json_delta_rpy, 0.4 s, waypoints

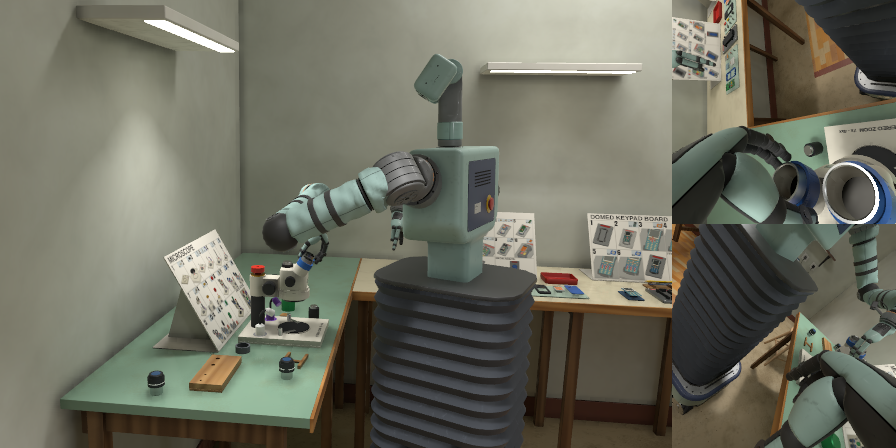R 305 -357 221, 0 0 -100, -17 99 0, 59, tips 12 -10 103, 12 88 104, 5 37 62. L 421 25 234, 45 24 -86, 21 91 36, 52, tips 13 -6 105, 20 -71 105, 5 -71 105. Base. Camera -496 1409 631, 50 -85 -17, -86 -51 2

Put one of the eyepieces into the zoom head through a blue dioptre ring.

{"right": {"position": {"x": 0.1, "y": 0.0, "z": 0.0}, "rotation": {"roll": -0.1, "pitch": 0.0, "yaw": 0.0}, "thumb": {"thumb_x": 0.1, "thumb_y": -0.1, "thumb_z": 0.0}, "index": {"index_x": 0.0, "index_y": 0.8, "index_z": -0.4}, "middle": {"middle_x": 0.1, "middle_y": 0.6, "middle_z": 0.8}}, "left": {"position": {"x": -9.8, "y": 6.3, "z": 40.3}, "rotation": {"roll": -2.3, "pitch": -0.2, "yaw": 3.0}, "grip": 0.66, "thumb": {"thumb_x": -0.1, "thumb_y": 0.0, "thumb_z": 0.0}, "index": {"index_x": -1.0, "index_y": -2.0, "index_z": 0.0}, "middle": {"middle_x": 0.0, "middle_y": -2.0, "middle_z": 0.0}}}
